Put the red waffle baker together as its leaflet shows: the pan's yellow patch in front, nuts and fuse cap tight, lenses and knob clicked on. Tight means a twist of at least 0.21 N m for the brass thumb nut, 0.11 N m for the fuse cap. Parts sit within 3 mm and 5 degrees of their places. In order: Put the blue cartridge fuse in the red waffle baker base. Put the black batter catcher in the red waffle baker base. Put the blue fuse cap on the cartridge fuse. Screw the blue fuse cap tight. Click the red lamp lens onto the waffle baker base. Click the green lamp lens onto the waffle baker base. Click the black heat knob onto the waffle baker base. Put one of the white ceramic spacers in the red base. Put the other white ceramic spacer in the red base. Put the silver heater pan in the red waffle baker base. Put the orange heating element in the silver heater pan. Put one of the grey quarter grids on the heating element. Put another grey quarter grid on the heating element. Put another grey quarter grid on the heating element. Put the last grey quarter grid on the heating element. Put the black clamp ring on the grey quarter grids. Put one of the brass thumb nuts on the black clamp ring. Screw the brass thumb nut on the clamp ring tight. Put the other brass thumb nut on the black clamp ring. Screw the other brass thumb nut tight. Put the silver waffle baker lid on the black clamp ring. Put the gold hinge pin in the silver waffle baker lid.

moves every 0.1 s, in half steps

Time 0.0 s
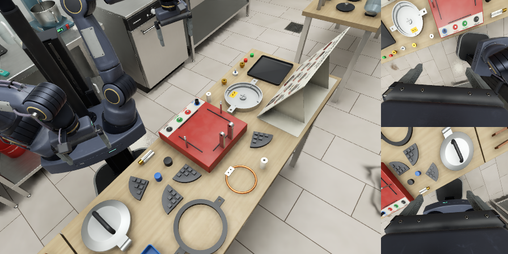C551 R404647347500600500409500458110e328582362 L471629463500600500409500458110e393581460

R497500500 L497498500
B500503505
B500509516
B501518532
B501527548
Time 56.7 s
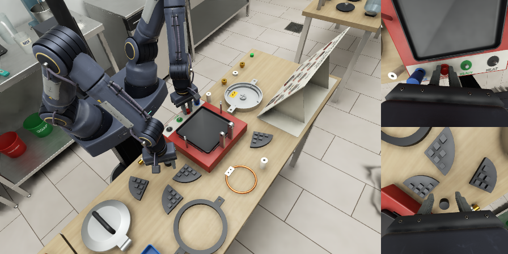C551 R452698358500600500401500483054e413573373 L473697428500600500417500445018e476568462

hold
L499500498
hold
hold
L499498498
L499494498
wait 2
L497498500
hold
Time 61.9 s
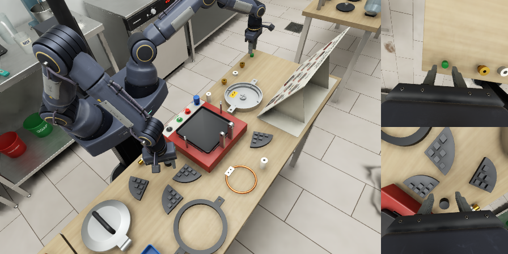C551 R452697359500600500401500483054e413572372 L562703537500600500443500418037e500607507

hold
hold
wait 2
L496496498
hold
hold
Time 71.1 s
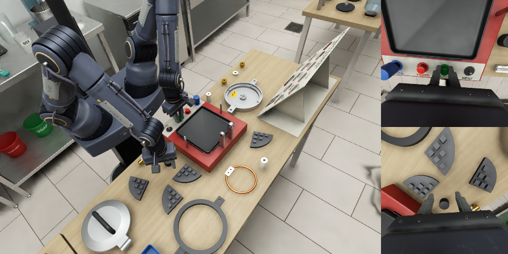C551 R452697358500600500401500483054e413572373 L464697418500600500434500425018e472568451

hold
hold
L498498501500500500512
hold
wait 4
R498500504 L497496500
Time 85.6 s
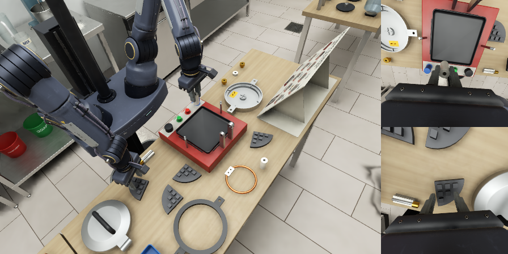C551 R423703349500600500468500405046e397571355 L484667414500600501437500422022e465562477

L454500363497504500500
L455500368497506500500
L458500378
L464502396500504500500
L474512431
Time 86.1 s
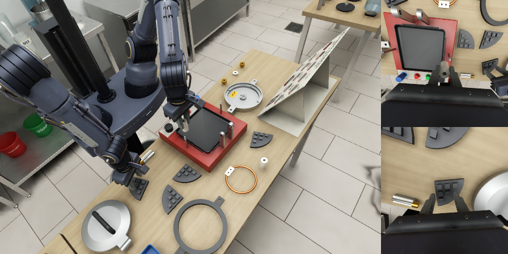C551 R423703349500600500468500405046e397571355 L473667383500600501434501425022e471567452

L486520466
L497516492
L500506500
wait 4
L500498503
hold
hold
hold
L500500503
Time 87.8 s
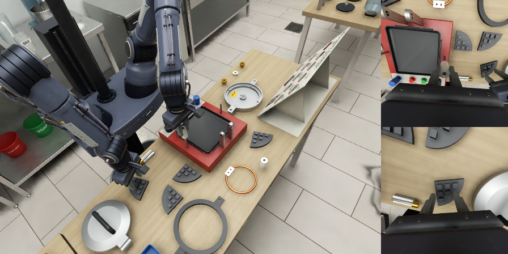C551 R423703349501600500468500405046e397571355 L473672381500600500434500425022e472569446

L497510502
L497508502
L498508501
L500508503500502500500
L500510503
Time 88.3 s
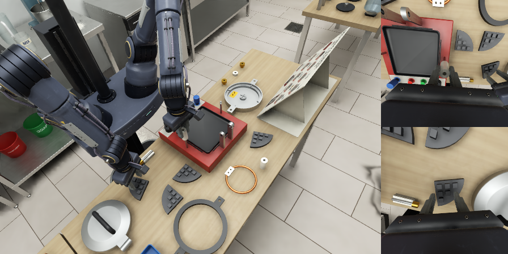C551 R423703349501600500468500405046e397571355 L473674381500600500434500425022e472570445

L498508501
L498508501
L498508501
L500508503
hold
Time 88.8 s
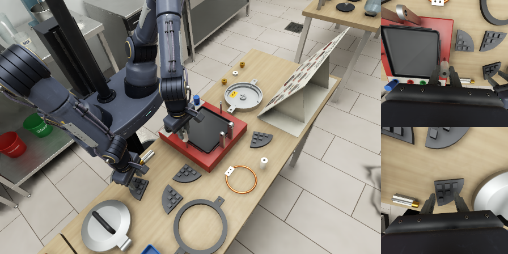C551 R423703349501600500468500405046e397571355 L473677381500600500433500425022e473571444

hold
hold
L498510501
L498524501
L498534501e513516485
L498538501
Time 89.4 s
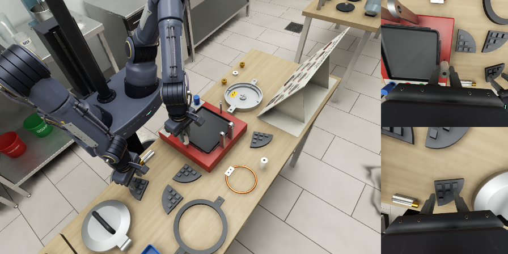C551 R423703349501600500468500405046e397571355 L473683381500600500433500426022e474573441

L500540503
L500538503
L498528501
L498518501
L498508501
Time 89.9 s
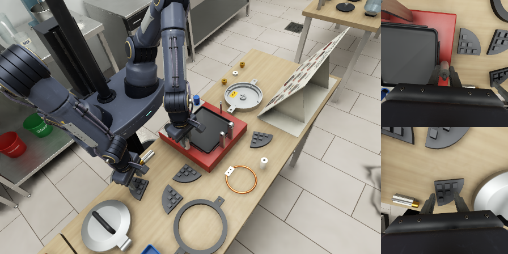C551 R423703349501600500468500405046e397571355 L473690381500600500433500425022e476577437

hold
hold
L500500503500500500511
hold
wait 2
L498498501
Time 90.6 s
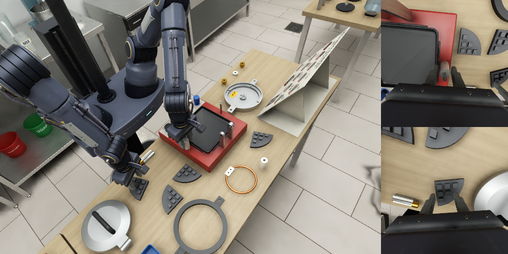C551 R423703349500600500468500405046e397571355 L473691381500600500433500425033e476577437

hold
L498488501
L498474501
L503456500
L509440498
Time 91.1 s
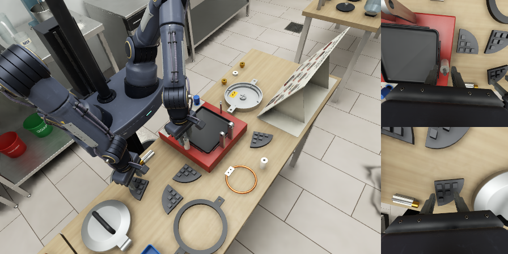C551 R423703349501600500468500405046e397571355 L473684381500600500433500426033e475575439

L532436492498498501500
L567442485500496500500
L597450477500494500508
L616450470500494500500
L621460469500496500500
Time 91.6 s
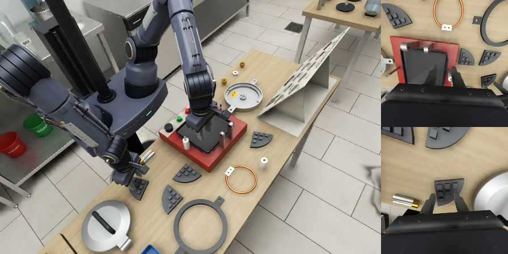C551 R423703349501600500468500405046e397571355 L495670375499600500436500423034e479575444

L628474468500496500500
L628498468499494498500
L623526469499494498500e549576456
L613554472500494497500e550590450
L603576475
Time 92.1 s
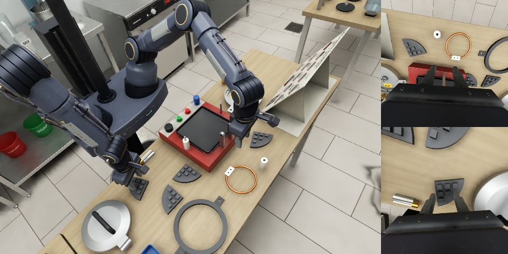C551 R423703349501600500468500405046e397571355 L527675367499600500440500420041e490592434

L594588477499496498500
L587590478499496498500
L569578481499496498500
L541558488
L516532495
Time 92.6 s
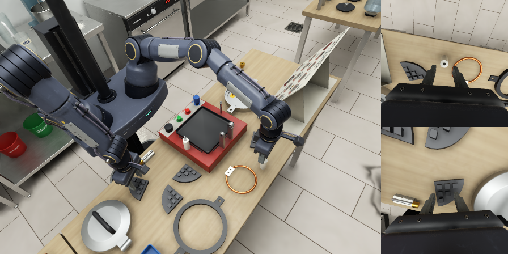C551 R423703349500600500468500405046e397571355 L545694362499600500442499418041e496618422

L504514499
L500502500
hold
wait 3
L497498500
hold
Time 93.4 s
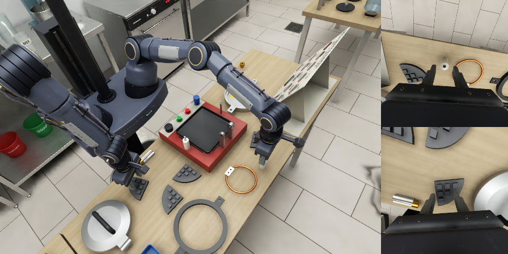C551 R423703349500600500468500405046e397571355 L545695362500600500442500419041e496620422

hold
hold
L497506502
L497516502
L498528501
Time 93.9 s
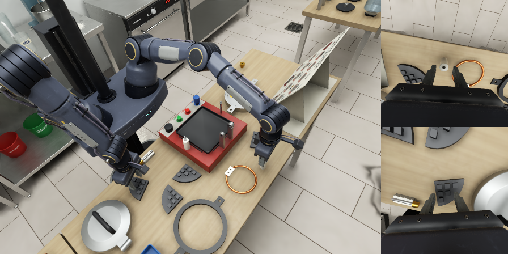C551 R423703349500600500468500405046e397571355 L545698362500600500442500419041e496621421

L498534501
L498532501
L500524503
L498512504
hold
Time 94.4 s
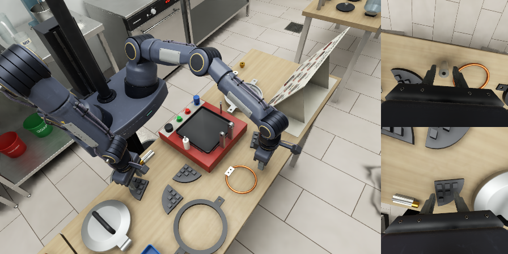C551 R423703349500600500468500405046e397571355 L545704362500600500442500419041e497626421

hold
L498498501500500500460
L498498501500500500460
L498498501500500500460
L497498502500500500464
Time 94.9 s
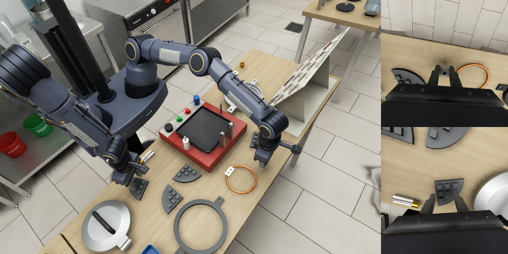C551 R423703349500600500468500405046e397571355 L545704361500600500442500418023e497626420

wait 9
L498500504
hold
hold
hold
L498482504
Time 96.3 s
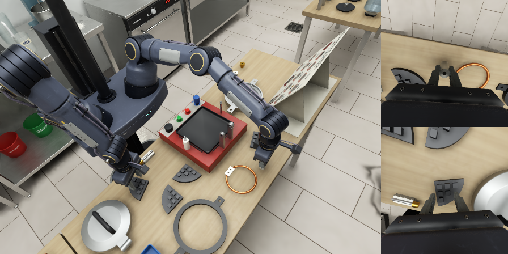C551 R423703349501600500468500405046e397571355 L545704362500600500442500419022e497625421

L496458508
L486424524
L472402545500502500500
L461388564
L455390576500504500500
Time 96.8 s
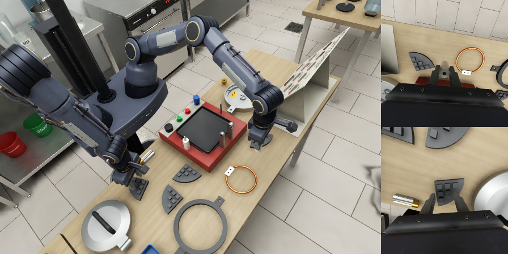C551 R423703349500600500468500405046e397571355 L540686370500600500441500419022e496604431

L448394586500504500500
L441408597501506502500e469400600
L436440606501506502500
L431468620501506502500
L427488624501506502500
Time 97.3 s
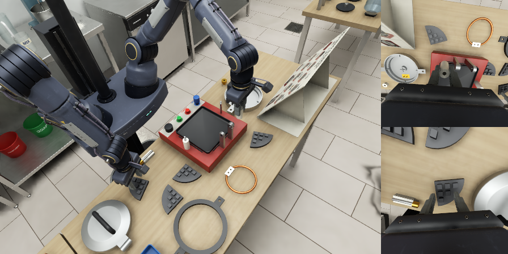C551 R423703349500600500468500405046e397571355 L524667399501600500437500422022e487578457

L427494624501506502500
L431498613501506502500
L443502596
L463512562500504500500
L480520533
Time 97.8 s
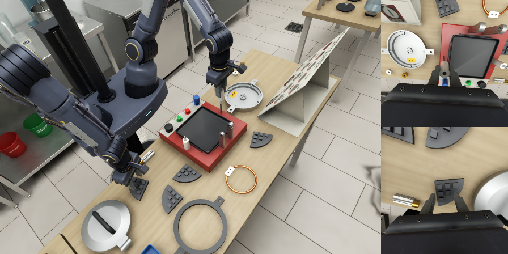C551 R423703349500600500468500405046e397571355 L510667422501600500434500425022e474566477

L493516511
L497506502
hold
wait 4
L499498498
hold
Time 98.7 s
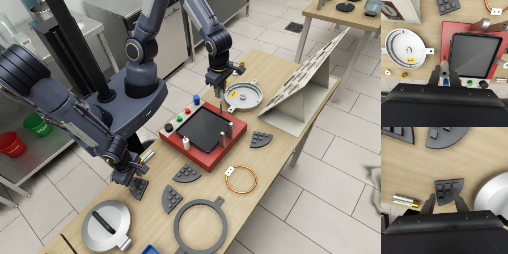C551 R423703349500600500468500405046e397571355 L510670423500600500434500425022e474566477

hold
L498498501
hold
L498500501
L498504501
L498506501
L498508501
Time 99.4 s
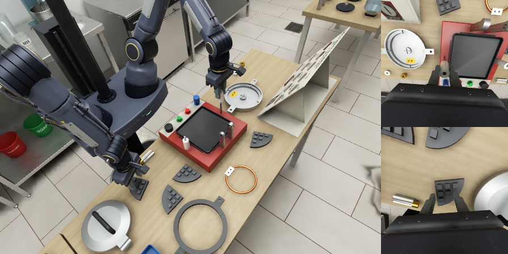C551 R423703349500600500468500405046e397571355 L510671423500600500434500425022e474567476

L498508501
L498508501
L498508501
L498510501
L498510501
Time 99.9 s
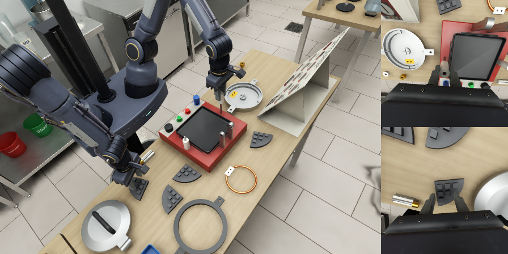C551 R423703349500600500468500405046e397571355 L510674423500600500434500425022e476567476

L498510501
L497508500
L497508500
L498508501
L498508501
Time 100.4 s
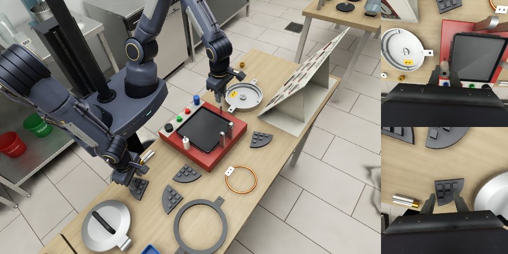C551 R423703349500600500468500405046e397571355 L510676423500600500434500425022e477568474

hold
hold
hold
L498510501
L498524501
L498536501
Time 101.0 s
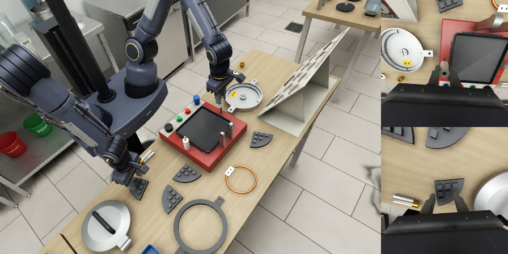C551 R423703349500600500468500405046e397571355 L510678423500600500434500425022e479569473

L497538500
L497540500
L498538501
L498530501
L498518501
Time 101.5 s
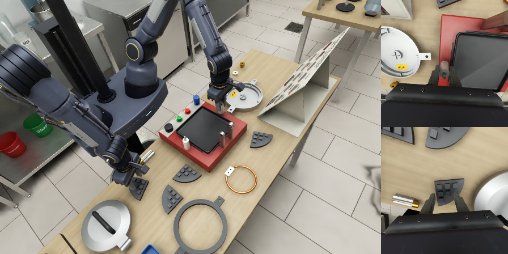C551 R423703349500600500468500405046e397571355 L510689423500600500434500425022e484573469

L497508502
hold
hold
L498498501500500500512
hold
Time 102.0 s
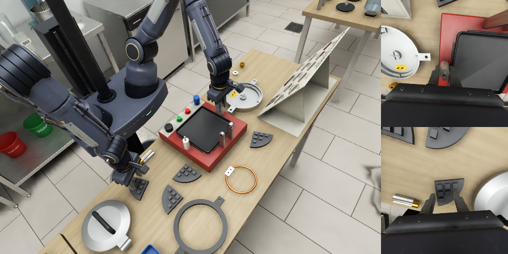C551 R423703349500600500468500405046e397571355 L510690423500600500434500425024e484573469

hold
hold
L497496500
L497482500
L498464501
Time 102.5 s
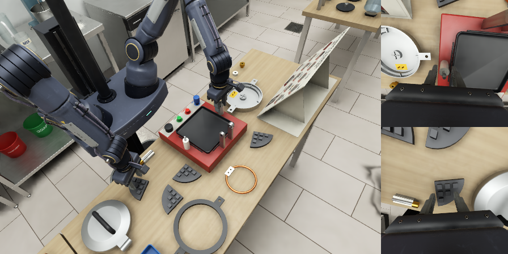C551 R423703349500600500468500405046e397571355 L510688423500600500434500425034e483573469

L502444503
L507436509500498500516
L526440533
L549454559500496500500
L571478584501494502500
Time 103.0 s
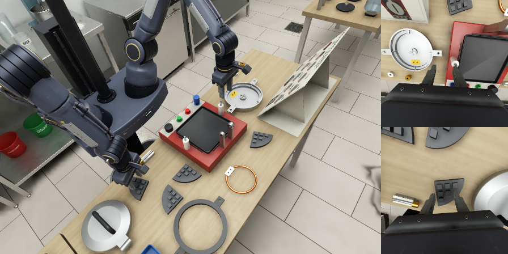C551 R423703349500600500468500405046e397571355 L516675429501600500435500424041e476568477

L581506594501494502500
L579546593500494500500e539530523
L566578578499496498500
L552598563500496500500
L542600551502496499500
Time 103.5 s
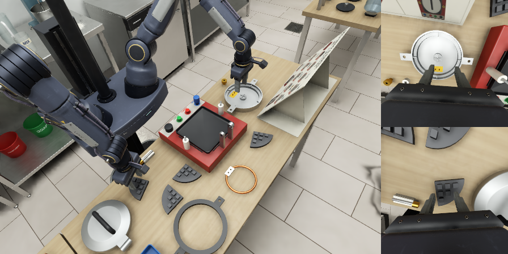C551 R423703349500600500468500405046e397571355 L536691452499600500439499421050e487577482

L526578533
L512554519
L502524506
hold
hold
